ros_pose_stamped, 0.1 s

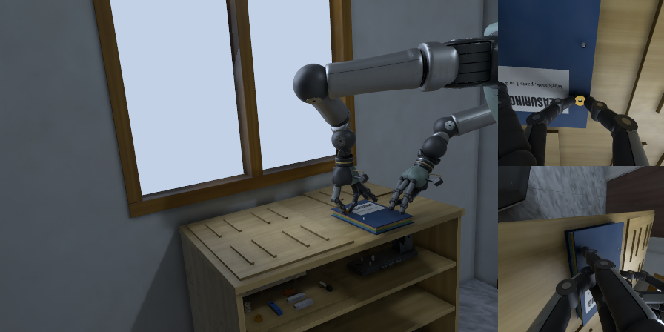R 339 272 38, -26 61 -75, -30 69 66, 0, tips 0 26 135, 23 9 156, 0 34 155, -23 9 155. L 370 442 45, -1 0 -100, -38 92 0, 12, tips 0 14 144, 23 -103 128, 0 -16 146, -23 -104 128. Base. Camera -843 782 495, 98 -2 -22, -4 -99 -10
right_pose: {position: {x: 0.3393, y: 0.2719, z: 0.0376}, orientation: {x: 0.189, y: -0.916, z: -0.347, w: 0.068}}
right_gripper: {position: 0.0000}
right_thumb: {thumb_x: 0.0000, thumb_y: 0.0264, thumb_z: 0.1355}
right_index: {index_x: 0.0230, index_y: 0.0089, index_z: 0.1555}
right_middle: {middle_x: 0.0000, middle_y: 0.0341, middle_z: 0.1555}
right_ring: {ring_x: -0.0230, ring_y: 0.0087, ring_z: 0.1551}
left_pose: {position: {x: 0.3697, y: 0.4419, z: 0.0446}, orientation: {x: 0.194, y: -0.981, z: 0.000, w: 0.003}}
left_gripper: {position: 0.0118}
left_thumb: {thumb_x: 0.0000, thumb_y: 0.0137, thumb_z: 0.1441}
left_index: {index_x: 0.0230, index_y: -0.1034, index_z: 0.1283}
left_middle: {middle_x: 0.0000, middle_y: -0.0158, middle_z: 0.1456}
left_ring: {ring_x: -0.0230, ring_y: -0.1039, ring_z: 0.1279}
base: {forward: 0.0000, left: 0.0000, turn_left: 0.000}

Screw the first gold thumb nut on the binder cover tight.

right_pose: {position: {x: 0.3391, y: 0.2692, z: 0.0274}, orientation: {x: 0.189, y: -0.920, z: -0.336, w: 0.067}}
right_thumb: {thumb_x: 0.0000, thumb_y: 0.0315, thumb_z: 0.1309}
right_index: {index_x: 0.0230, index_y: -0.0020, index_z: 0.1522}
right_middle: {middle_x: 0.0000, middle_y: 0.0222, middle_z: 0.1535}
right_ring: {ring_x: -0.0230, ring_y: -0.0013, ring_z: 0.1531}
left_pose: {position: {x: 0.3705, y: 0.4418, z: 0.0445}, orientation: {x: -0.063, y: -0.998, z: 0.000, w: 0.003}}
left_gripper: {position: 0.0000}
left_thumb: {thumb_x: 0.0000, thumb_y: 0.0039, thumb_z: 0.1405}
left_index: {index_x: 0.0230, index_y: -0.1035, index_z: 0.1282}
left_middle: {middle_x: 0.0000, middle_y: -0.0038, middle_z: 0.1408}
left_ring: {ring_x: -0.0230, ring_y: -0.1036, ring_z: 0.1285}
